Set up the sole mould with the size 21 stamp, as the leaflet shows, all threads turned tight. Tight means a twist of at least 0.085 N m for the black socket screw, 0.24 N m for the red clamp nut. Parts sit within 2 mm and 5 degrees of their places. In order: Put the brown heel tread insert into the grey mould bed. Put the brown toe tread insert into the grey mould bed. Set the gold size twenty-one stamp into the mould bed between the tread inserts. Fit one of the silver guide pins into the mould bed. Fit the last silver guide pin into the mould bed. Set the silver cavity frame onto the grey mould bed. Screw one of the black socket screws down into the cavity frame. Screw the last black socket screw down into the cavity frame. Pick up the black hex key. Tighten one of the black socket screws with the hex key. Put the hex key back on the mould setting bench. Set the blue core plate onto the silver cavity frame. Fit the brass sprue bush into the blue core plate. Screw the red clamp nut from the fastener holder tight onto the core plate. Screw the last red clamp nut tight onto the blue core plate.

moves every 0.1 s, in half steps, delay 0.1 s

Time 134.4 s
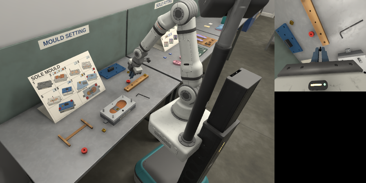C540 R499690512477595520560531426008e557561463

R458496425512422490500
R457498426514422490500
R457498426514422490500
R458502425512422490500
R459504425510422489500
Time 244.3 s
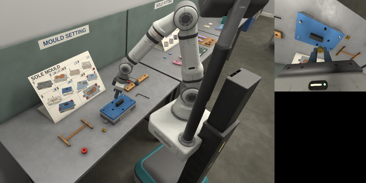C540 R479689454477597504488501401021e551560445

R480544461498488495500
R491534484
R500518496
hold
R500500500
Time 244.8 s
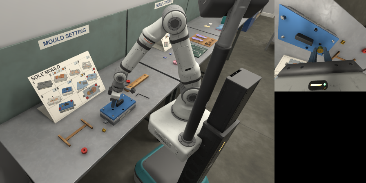C540 R477696449479598502493500400021e543563444

hold
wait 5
R500508500
R500518500
R500520500
R500518500
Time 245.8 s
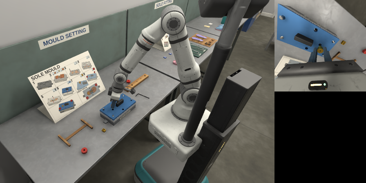C540 R477699449480598502493500400021e540564444

R503514499
R503510499
R500504500
hold
hold
